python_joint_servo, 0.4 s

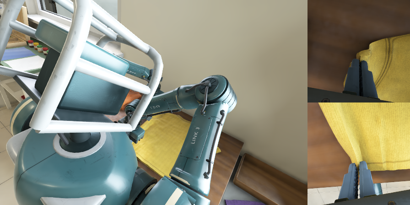R joints 124 -8 -117 108 -61 45 -83, 288 106 25, -1 14 -99, 2 -99 -14, 5. L joints 114 29 -122 87 -83 66 -126, 569 179 59, 26 7 -96, 1 -100 -7, 2. Torso joints 264. Base. Camera -99 -248 614, 70 45 -56, 60 -79 12
right.servo_j([2.168, -0.134, -2.043, 1.892, -1.073, 0.791, -1.453])
right.gripper.move(0.005)
left.servo_j([1.987, 0.515, -2.130, 1.520, -1.446, 1.157, -2.205])
left.gripper.move(0.002)
torso.move(0.264)
base.move(0.000, 0.000, 0.000)

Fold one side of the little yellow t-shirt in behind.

right.servo_j([2.185, 0.000, -2.066, 2.027, -1.163, 0.631, -1.418])
right.gripper.move(0.007)
left.servo_j([2.029, 0.370, -2.089, 1.444, -1.401, 1.281, -2.168])
left.gripper.move(0.000)
